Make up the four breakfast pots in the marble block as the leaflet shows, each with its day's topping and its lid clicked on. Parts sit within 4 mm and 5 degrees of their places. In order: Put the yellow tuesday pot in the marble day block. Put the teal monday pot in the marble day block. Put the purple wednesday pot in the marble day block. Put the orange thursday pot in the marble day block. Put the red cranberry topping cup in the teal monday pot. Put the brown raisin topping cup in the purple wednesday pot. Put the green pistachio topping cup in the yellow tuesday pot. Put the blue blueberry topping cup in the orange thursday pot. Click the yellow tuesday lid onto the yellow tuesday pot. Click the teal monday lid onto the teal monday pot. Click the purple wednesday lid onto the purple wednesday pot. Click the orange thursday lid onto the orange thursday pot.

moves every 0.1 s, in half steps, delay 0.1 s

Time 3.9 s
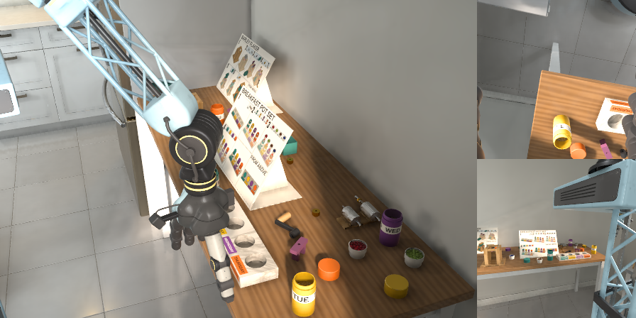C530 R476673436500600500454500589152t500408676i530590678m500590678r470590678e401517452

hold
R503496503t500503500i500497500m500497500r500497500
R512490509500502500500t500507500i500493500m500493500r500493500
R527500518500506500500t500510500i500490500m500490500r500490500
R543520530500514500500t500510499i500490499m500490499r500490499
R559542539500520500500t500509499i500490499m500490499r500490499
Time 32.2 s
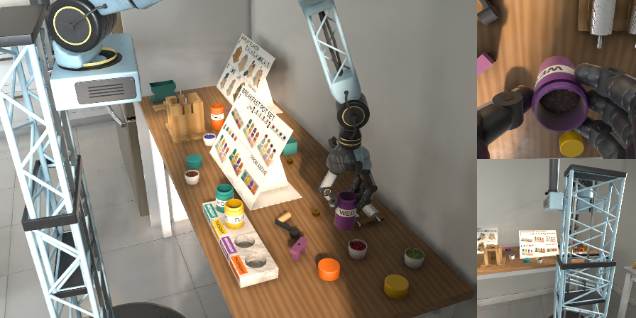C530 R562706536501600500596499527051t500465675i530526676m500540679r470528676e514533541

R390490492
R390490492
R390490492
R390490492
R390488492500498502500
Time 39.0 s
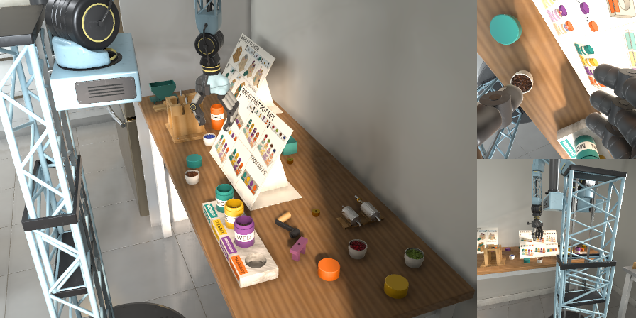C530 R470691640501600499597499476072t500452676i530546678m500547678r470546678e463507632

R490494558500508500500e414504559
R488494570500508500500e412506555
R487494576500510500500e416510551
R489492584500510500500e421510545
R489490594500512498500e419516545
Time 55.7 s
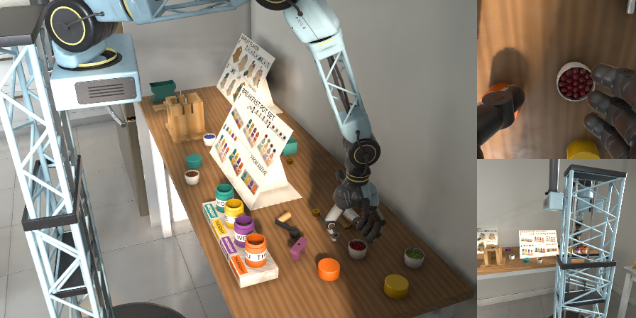C530 R570726522499600501597501526067t500454676i530544678m500544678r470544678e517554522

R514518502
R504508500
hold
hold
R500500500
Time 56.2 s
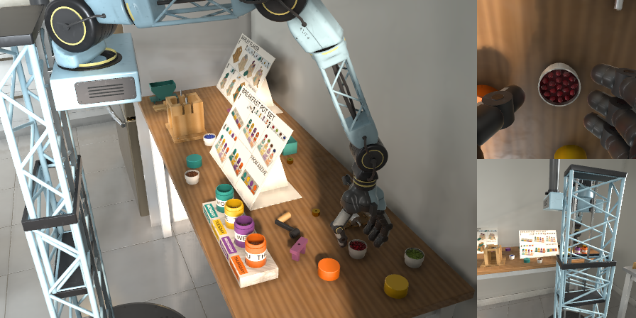C530 R574730523499600500596500527067t500454676i530544678m500544678r470544678e519559523

R500504500
R500510502
R500512502
R500512502
R498510502500500498500
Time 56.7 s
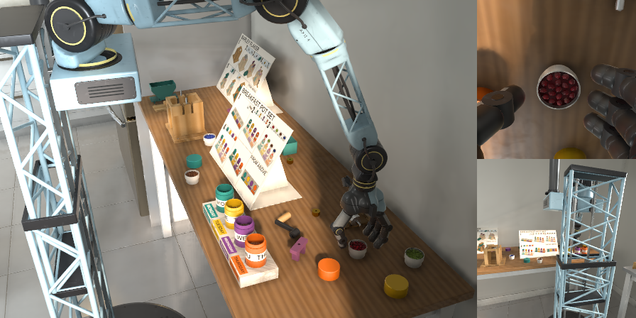C530 R574732523500600500596500527067t500454676i530544678m500544678r470544678e519561523

R498512502
R498512500
R500512500m500499500
R502510500t500504500i500496500m500496500r500496500
R500510500t500508500i500492500m500492500r500492500
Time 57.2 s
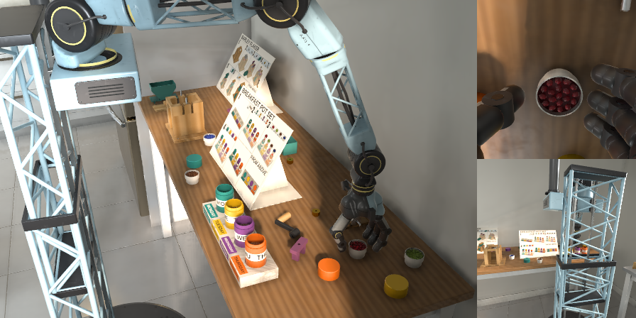C530 R574735524500600500596500527066t500454676i530544678m500544678r470544678e520563524

R500510500t500511500i500490500m500490500r500490500
R500508500t500512500i500489500m500489500r500489500
Rt500512500i500489500m500488500r500488500
Rt500502500i500500499m500499500r500500499
Rt500505498i500501499m500497498r500502499
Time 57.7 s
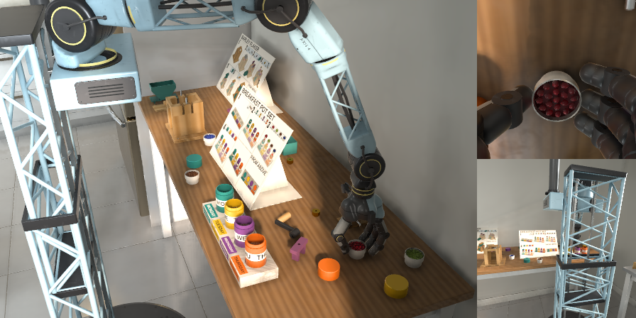C530 R574737524500600500596499527047t500464677i530530678m500534679r470530678e520565524

Rt500508497i500501499m500494498r500501499
R500490502
R498470502t500509498i500496500m500490499r500496500
R488452506t500508498m500490498
R472444515m500489498
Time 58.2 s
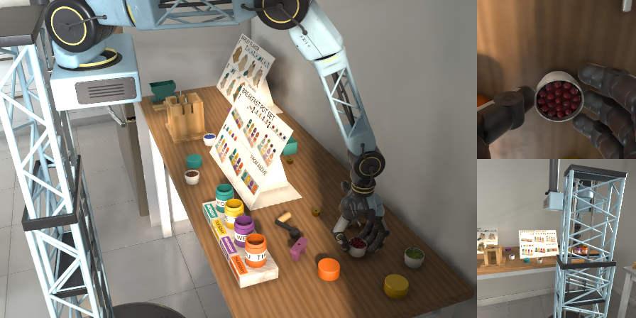C530 R574734524501600500596499527046t500467675i530530677m500536679r470530677e519562524

R449448528i500498500m500488498r500498500
R425454539
R412462547
R406466549
R404470549
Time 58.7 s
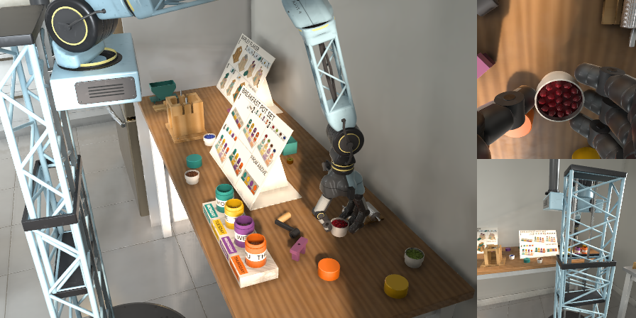C530 R558721532501600500596499527046t500467675i530527677m500536679r470527677e517544530

R404472551t500508498i500499500m500487497r500499500
R402474551
R402474551500498502500
R404474551
R404474549
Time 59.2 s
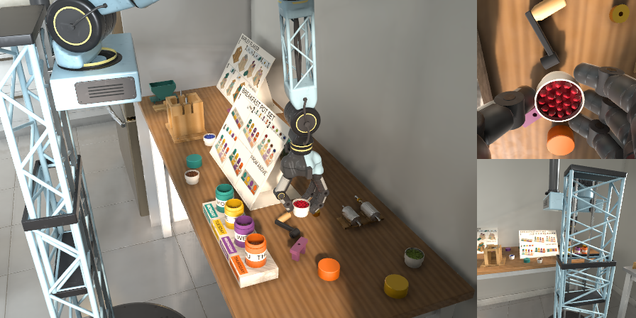C530 R532714545501600500596499527046t500467675i530526677m500536679r470526677e513530545

R404474551
R404472551
R404468549
R404466549500498502500
R408466549
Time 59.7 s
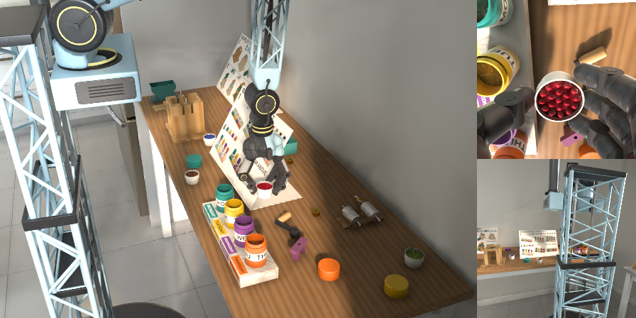C530 R504705560501600500596499528046t500467675i530526677m500536679r470526677e508519565

R410468547
R419474541
R431482534
R449492528
R467506519
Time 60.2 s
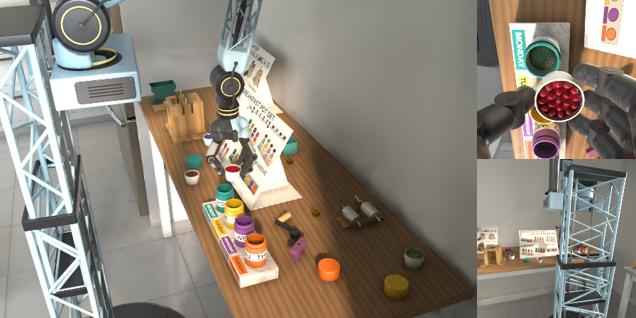C530 R484698570501600500596499528046t500467675i530526677m500536679r470526677e503515578

R480510509
R492506502
R498502500502500500500
hold
hold
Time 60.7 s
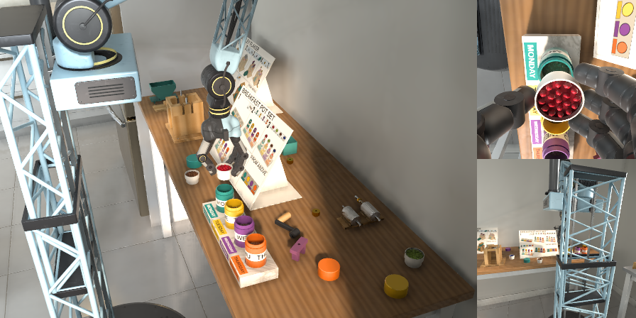C530 R479699573501600500596499528046t500467675i530526677m500536679r470526677e504518581

R498514498500500496500
R496528496502500494500
R496536496
R500538498
R500534498500500498500
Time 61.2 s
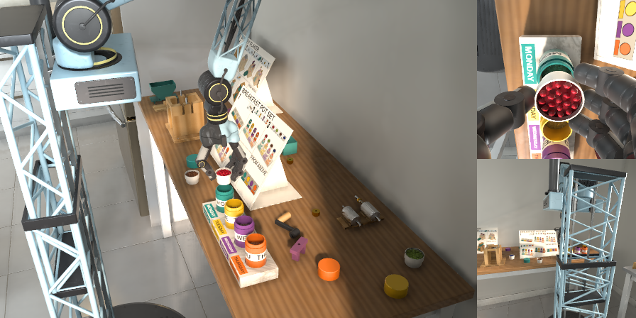C530 R478704573503600502596496528046t500467675i530526677m500536679r470526677e508524581

R498526500
R498520500
R500518500
R500518500
R500518500
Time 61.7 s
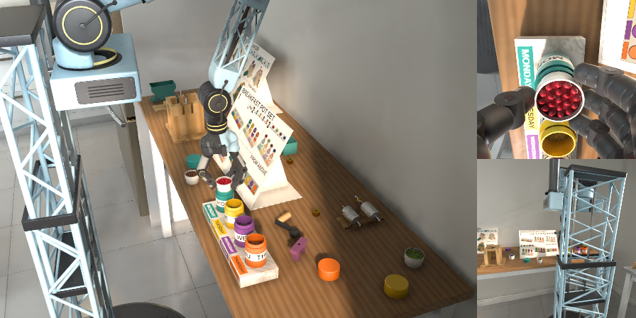C530 R478712572504600501596496528046t500467675i530526677m500536679r470526677e512534583

R500512500
hold
hold
Rt500506499m500490498
R500500500500502500500t500502500m500496500
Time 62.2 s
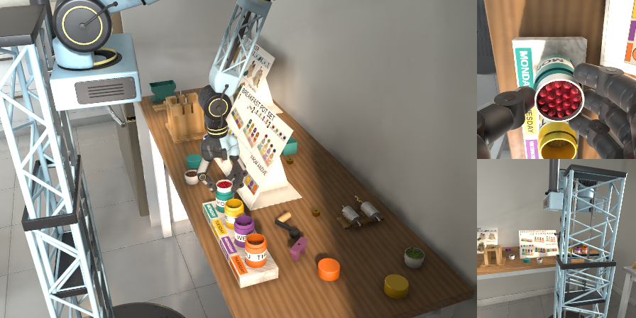C530 R478714572504600501596496528046t500467675i530526677m500536679r470526677e512536583

Rt500499500m500501500
Ri500501500r500501500
Rt500499500i500502500m500501500r500502500
Rt500499500
Rt500497500i500504500m500503500r500504500
Rt500492500i500509500m500507499r500509500
Rt500489500i500514501m500508499r500514501
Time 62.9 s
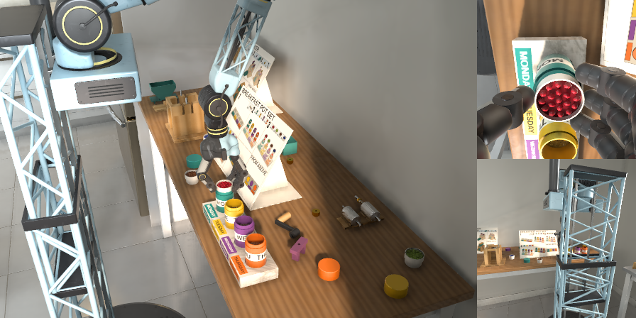C530 R478714572504600501596496527051t500465676i530528677m500539679r470528677e512536583

Rt500492500m500505499
Rt500496500m500501500
R500498500m500498500
R498484502t500498500i500503500m500499500r500502500
R498468504m500499500r500502500
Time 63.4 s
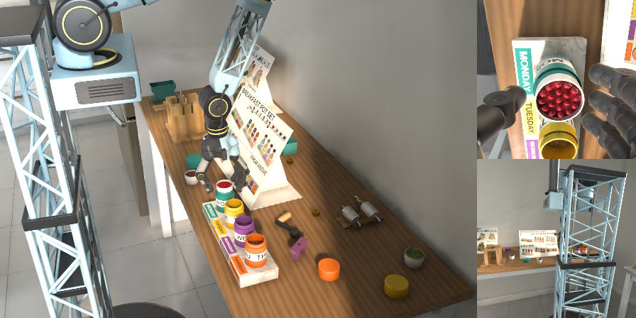C530 R478714572504600501596496527066t500456676i530541678m500545678r470541678e512536583

R495462518m500499500
R491466538
R484478565
R475492585498498502500
R465510591
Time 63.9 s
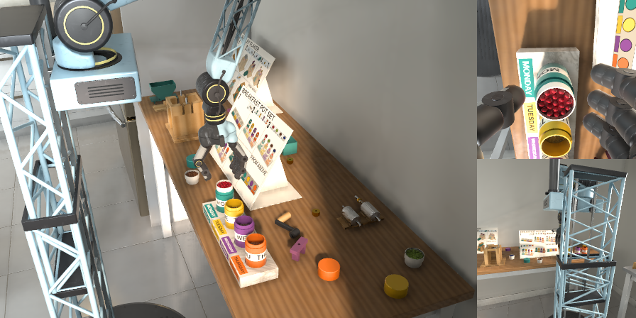C530 R476706580504600502596495527066t500454676i530543678m500544678r470543678e506526590

R459526591500500502500
R453540584500500502500
R448546576500500502500
R443546576500498502500
R441542576500498502500
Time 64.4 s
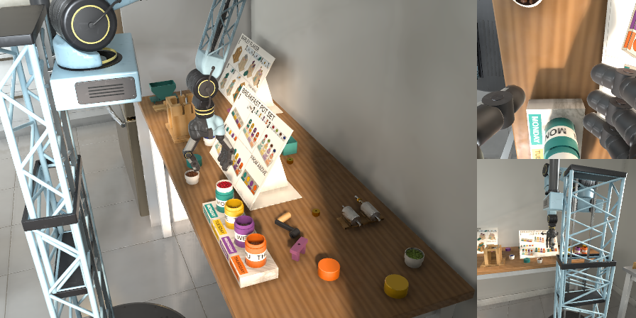C530 R463715606502600500596498528066t500454676i530543678m500544678r470543678e495537621

R442538572
R446536568500500502500
R456536558
R465534545
R477530529
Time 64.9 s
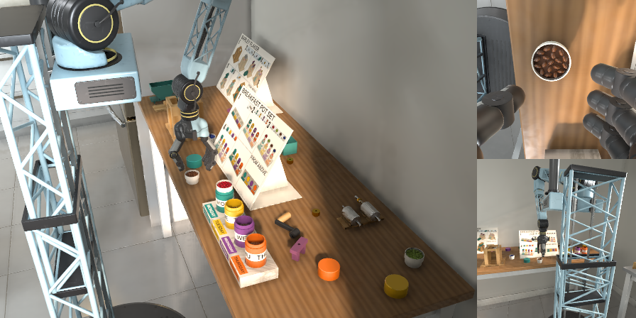C530 R450724622501600500596499528066t500454676i530543678m500544678r470543678e485546637

R487524516
R494516506
R498506500500500502500
hold
hold
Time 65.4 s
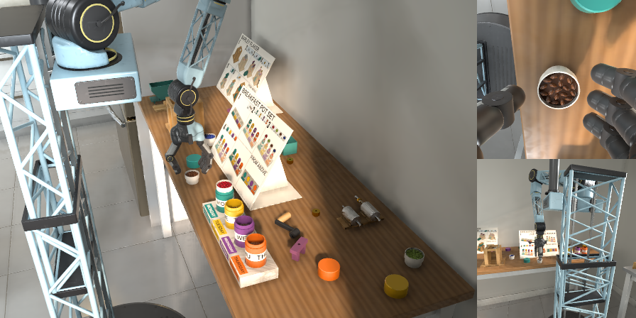C530 R447730626500600500596500528066t500454676i530543678m500544678r470543678e483552642

hold
R502502500
R502508500
R502512500502500500500
R500512498
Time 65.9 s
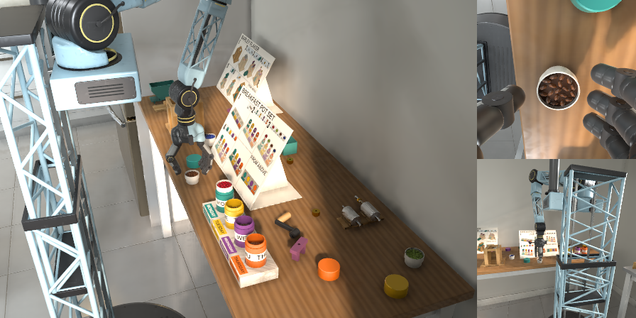C530 R447731626500600500596500528066t500454676i530543678m500544678r470543678e483552641

R500510496
R500510498
R500510500
R500512500t500501500i500499500m500498500r500499500
R500512498t500505500i500495500m500495500r500495500
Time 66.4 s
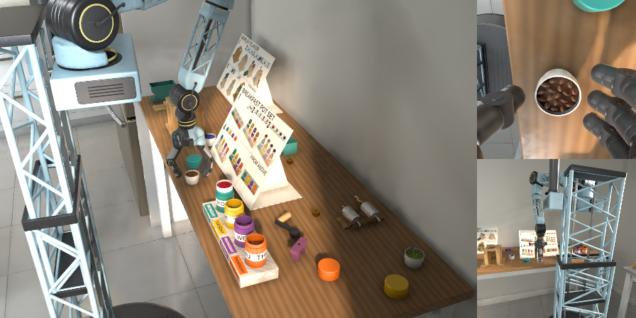C530 R447734626500600500596500528066t500454676i530543678m500544678r470543678e485556641

R500512498t500508500i500492500m500492500r500492500
R500510500t500511500i500489500m500490500r500489500
R500508500t500512500i500489500m500489500r500489500
Rt500511500i500489500m500489500r500490500
Rt500501500i500501500m500499500r500501500
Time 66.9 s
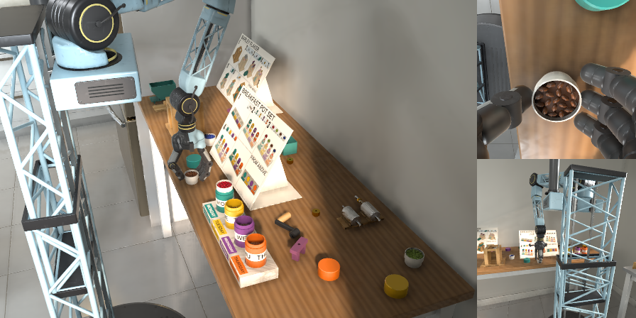C530 R447737626500600500596500528047t500464676i530531678m500535679r470531678e486559641

Rt500504498i500502499m500496498r500502499
Rt500507497i500502499m500494497r500501499
R502486500m500494498
R502466498t500509498i500496499m500491498r500496499
R506448490i500497500m500490499r500497500
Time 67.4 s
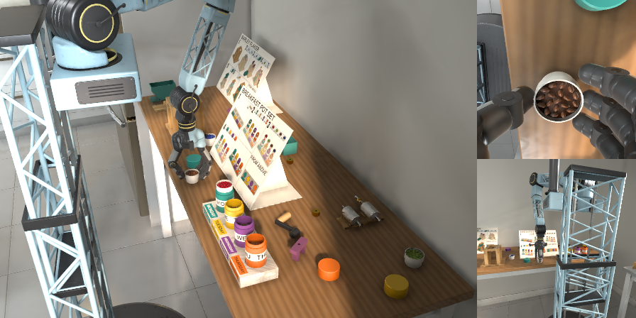C530 R447735626500600501596500528047t500466675i530531677m500536678r470530677e486558641

R511436476t500507499m500489498
R525430459t500507499i500499500r500499500
R534430443i500499500m500488498r500499500
R540434431
R543438424
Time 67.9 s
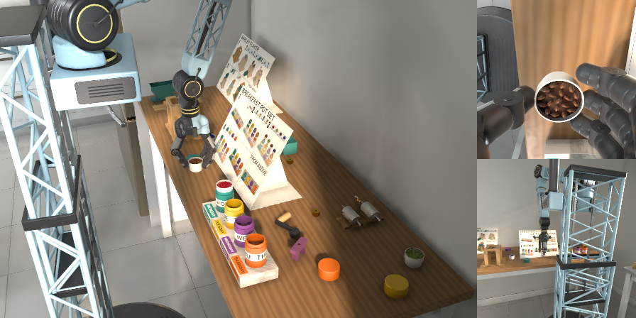C530 R453717616500600501596500529046t500467675i530528677m500536679r470527677e489541631

R547444422
R549448420
R551452416
R551454416
R553460414
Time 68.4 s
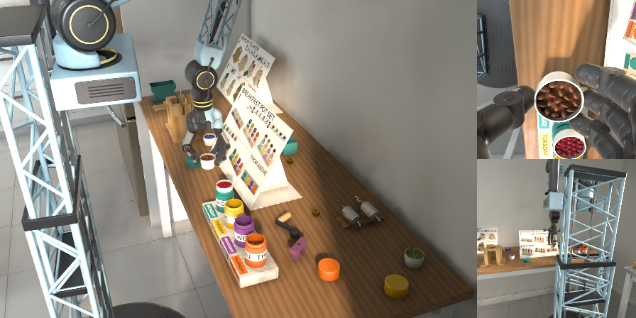C530 R466703595500600501596500528046t500466675i530527677m500536679r470527677e497524607

R553468412
R553474410
R551478406500500498500
R547484402
R541490401
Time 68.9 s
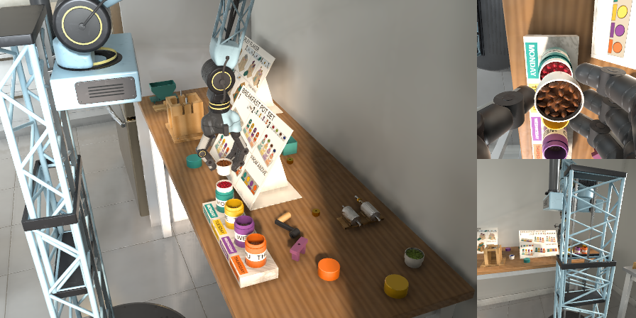C530 R480695571500600501596499529046t500466675i530527677m500536679r470527677e502513578

R541494401
R539498401498502500500
R535502401
R529506407
R525510419
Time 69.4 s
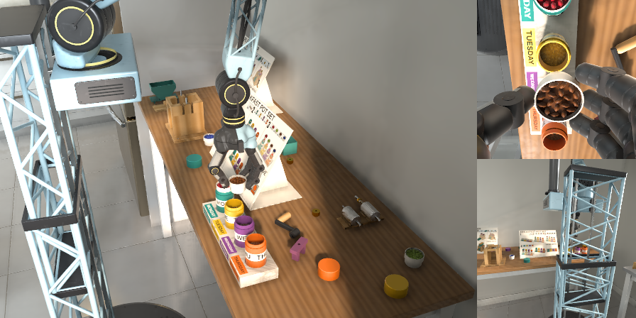C530 R490694544500600501596499528046t500466675i530527677m500536679r470527677e503510550

R522514435
R515518455
R509520472
R504514486
R500506496
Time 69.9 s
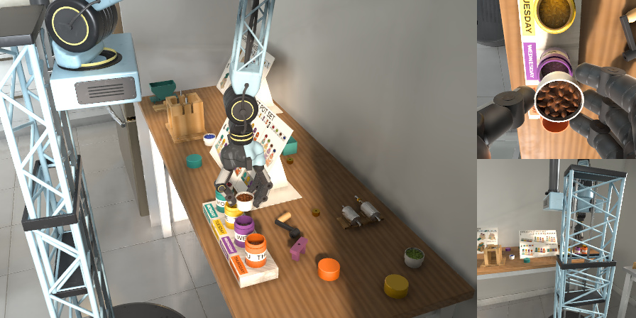C530 R494699531500600501596500528046t500466675i530527677m500536679r470527677e504514534

hold
hold
R498514498500500498500
R494530496502500498500
R496540498
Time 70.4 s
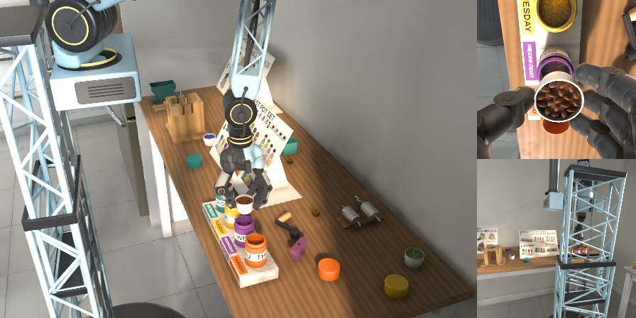C530 R494701530501600501596499528046t500466675i530527677m500536679r470527677e505516534

R498540498
R498534500
R500526502
R500520500
R500518500i500499500m500487497r500499500
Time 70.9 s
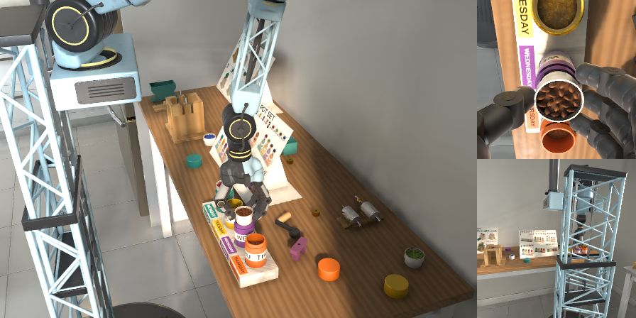C530 R493710530501600502596498528046t500466675i530527677m500536679r470527677e510526533

R498518500
R500518500
R500512500
R500504500
hold
